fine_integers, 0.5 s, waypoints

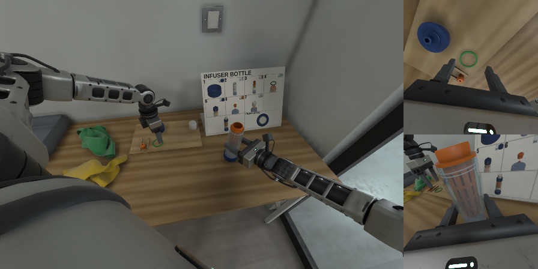R 512 127 897, 32 92 -21, 94 -33 0, 56. L 401 448 867, 0 0 -100, -44 -90 0, 70. Base. Head 30 47. Camera 109 40 1357, 59 34 -73, 50 -86 0
51159,12677,89682,-16347,-11598,-13158,5562,40052,44771,86742,-30594,7038,3,6952,0,0,0,5263,8153

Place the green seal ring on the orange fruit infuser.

51182,12666,89591,-16405,-11627,-13123,4590,39635,45484,82099,-30534,7355,24,6952,-4,-2,0,5259,8159
